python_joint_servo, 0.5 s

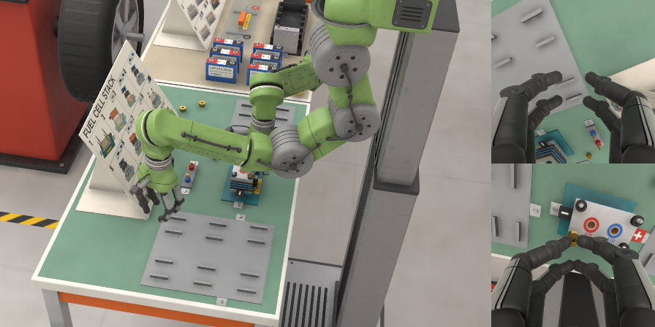R joints -63 -35 69 75 128 136 -94, 232 96 100, 2 1 -100, 27 -96 0, 5, tips 17 -9 145, 18 12 145, -18 6 144, -18 -5 144. L joints 15 -20 57 75 124 143 -96, 443 294 108, 3 1 -100, 91 -42 2, 28, tips 18 22 147, 18 -22 147, -18 -22 147, -18 22 146. Torso joints 826. Base. Camera 117 1385 1296, 8 -73 -67, -99 -16 5
right.servo_j([-1.104, -0.618, 1.200, 1.303, 2.231, 2.378, -1.634])
right.gripper.move(0.005)
right.move_thumb(0.017, -0.009, 0.145)
right.move_index(0.018, 0.012, 0.145)
right.move_middle(-0.018, 0.006, 0.144)
right.move_ring(-0.018, -0.005, 0.144)
left.servo_j([0.257, -0.349, 0.998, 1.303, 2.158, 2.491, -1.670])
left.gripper.move(0.028)
left.move_thumb(0.018, 0.022, 0.147)
left.move_index(0.018, -0.022, 0.147)
left.move_middle(-0.018, -0.022, 0.147)
left.move_ring(-0.018, 0.022, 0.146)
torso.move(0.826)
base.move(0.000, 0.000, 0.000)

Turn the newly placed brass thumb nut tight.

right.servo_j([-1.104, -0.552, 1.118, 1.307, 2.235, 2.397, -1.353])
right.gripper.move(0.000)
right.move_thumb(0.018, -0.001, 0.142)
right.move_index(0.018, -0.003, 0.140)
right.move_middle(-0.018, -0.004, 0.140)
right.move_ring(-0.018, 0.005, 0.140)
left.servo_j([0.259, -0.345, 0.999, 1.298, 2.158, 2.493, -1.673])
left.move_middle(-0.018, -0.022, 0.146)
torso.move(0.825)
